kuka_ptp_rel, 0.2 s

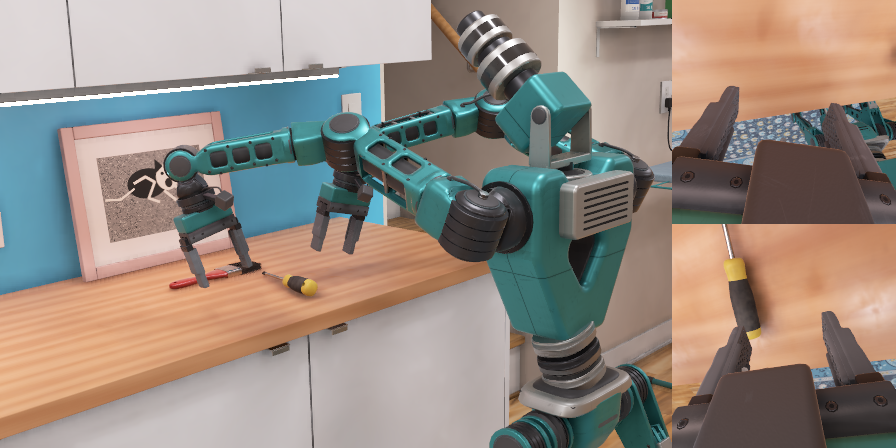R joints 115 -2 -112 71 118 -63 77, 502 103 89, 17 21 -96, -17 -96 -24, 68. L joints 113 -5 116 61 58 99 121, 501 375 94, -20 -21 -96, -18 -95 25, 80. Torso joints 162. Camera -797 1299 523, 72 -66 -22, -69 -73 -3

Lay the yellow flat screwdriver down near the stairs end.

R: PTP_REL {A1 -1.44, A2 -5.49, A3 -0.93, A4 -5.69, A5 0.50, A6 2.32, A7 1.36}
L: PTP_REL {A1 0.00, A2 1.52, A3 -0.48, A4 -0.73, A5 -0.21, A6 0.26, A7 -0.95}
